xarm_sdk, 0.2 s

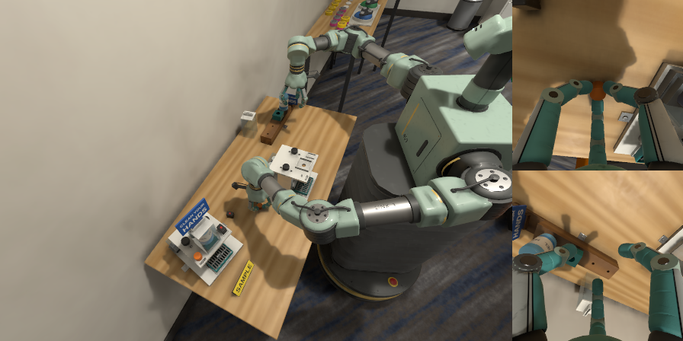R 453 -381 197, 0 0 -100, 30 95 0, 63, tips 0 -40 146, 35 20 146, -34 20 147. L 587 69 20, 0 0 -100, 36 -93 0, 17, tips 0 17 147, 14 -8 147, -14 -8 147. Base. Camera 494 548 884, 11 -60 -79, -99 -9 -7
right.set_servo_cartesian([453.1, -380.7, 197.5, -179.8, -0.1, 162.3])
right.set_gripper_position(378)
right.move_thumb(0.0, -39.7, 146.5)
right.move_index(34.6, 19.6, 146.4)
right.move_middle(-33.9, 19.6, 146.6)
left.set_servo_cartesian([587.2, 68.9, 20.4, -179.8, 0.0, 21.0])
left.set_gripper_position(104)
left.move_thumb(0.0, 16.9, 146.5)
left.move_index(14.2, -7.9, 146.7)
left.move_middle(-14.5, -8.4, 146.7)
base.move(0.0, 0.0, 0.0)

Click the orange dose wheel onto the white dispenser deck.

right.set_gripper_position(379)
right.move_thumb(0.0, -40.0, 146.2)
right.move_index(34.7, 19.7, 146.4)
right.move_middle(-33.8, 20.4, 146.4)
left.set_servo_cartesian([587.5, 68.7, 21.5, -179.8, 0.0, 21.0])
left.set_gripper_position(99)
left.move_thumb(0.0, -9.5, 129.9)
left.move_index(-18.2, 10.5, 120.2)
left.move_middle(18.0, 10.0, 120.2)
